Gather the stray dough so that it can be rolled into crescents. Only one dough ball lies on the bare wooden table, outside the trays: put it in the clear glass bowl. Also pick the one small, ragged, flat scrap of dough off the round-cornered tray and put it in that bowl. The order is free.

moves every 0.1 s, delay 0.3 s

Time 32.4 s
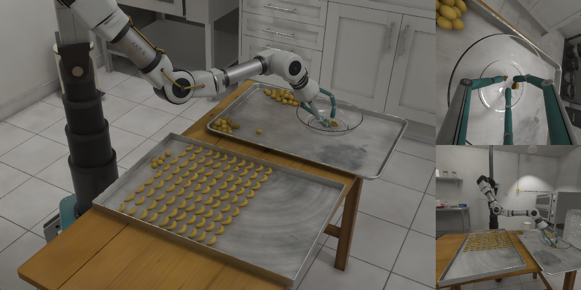C534 R588729628554581522570471435026t500481700i516510700m483509700e463669581

R496474499e502499494
R496479500
R497485500
R498491500
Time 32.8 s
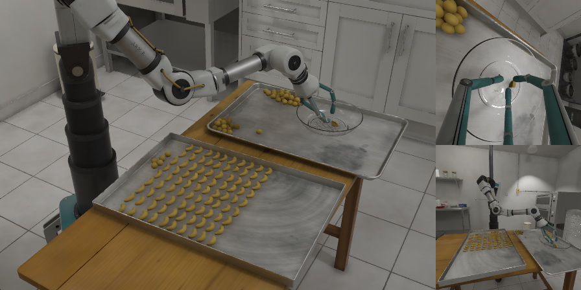C534 R587723628555581522570470435026t500481700i516510700m483509700e462669579

hold
hold
hold
hold
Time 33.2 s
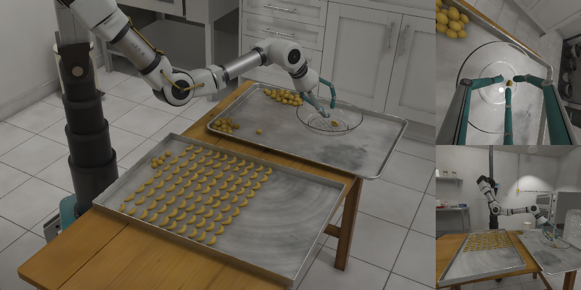C534 R587719628554581522570471435026t500481700i516510700m483509700e462670578

hold
hold
hold
hold
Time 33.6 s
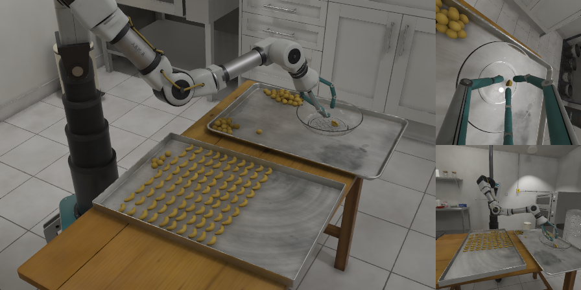C534 R587719628554581522570471435026t500481700i516510700m483509700e462670578

hold
hold
hold
hold
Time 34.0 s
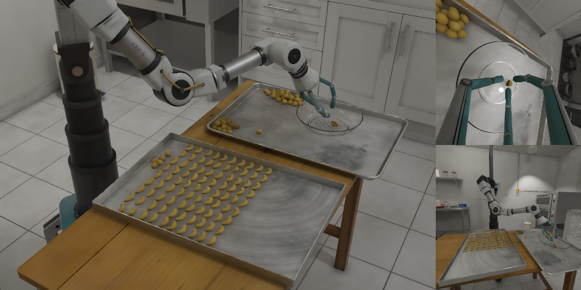C534 R587719628554581522570471435026t500481700i516510700m483509700e462670578

hold
hold
hold
hold
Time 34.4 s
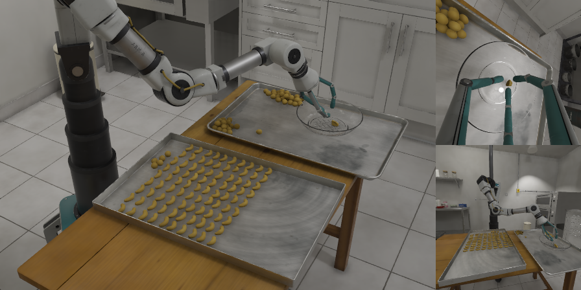C534 R587719628554581522570471435026t500481700i516510700m483509700e462670578

hold
hold
hold
hold
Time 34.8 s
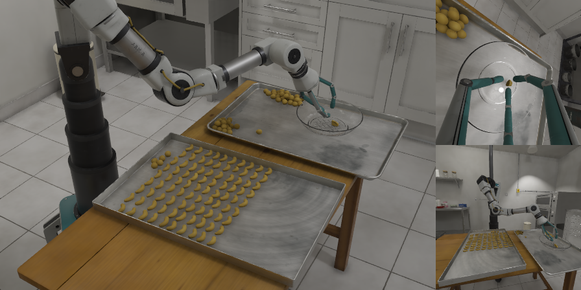C534 R587719628554581522570471435026t500481700i516510700m483509700e462670578

hold
hold
hold
hold
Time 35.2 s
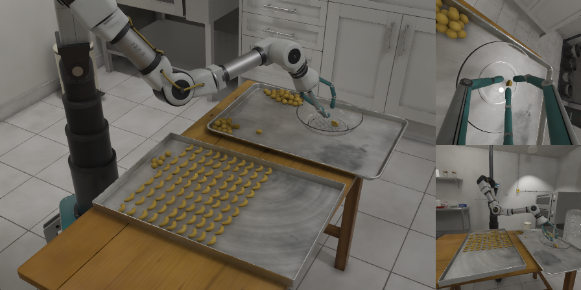C534 R587719628554581522570471435026t500481700i516510700m483509700e462670578

hold
hold
hold
hold
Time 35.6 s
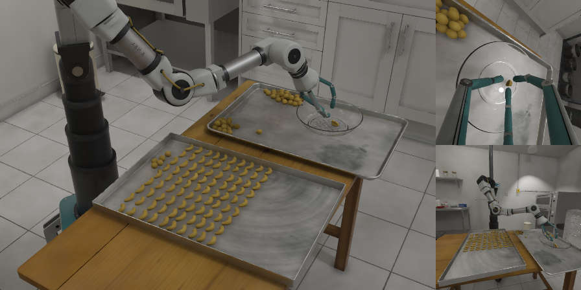C534 R587719628554581522570471435026t500481700i516510700m483509700e462670578

R498500501
R497502502
R495506503
R495508504
R495510504
R496511504
R498511501
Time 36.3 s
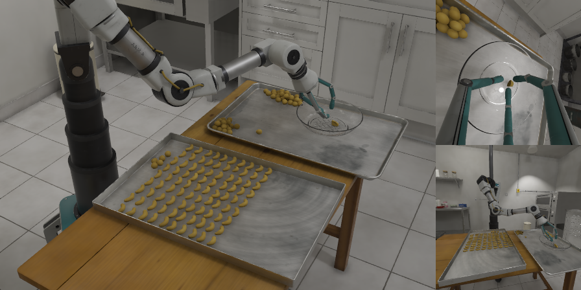C534 R586721628554581522570471435026t500481700i516510700m483509700e462670579

R501511499
R504510496
R506508494
R506505494
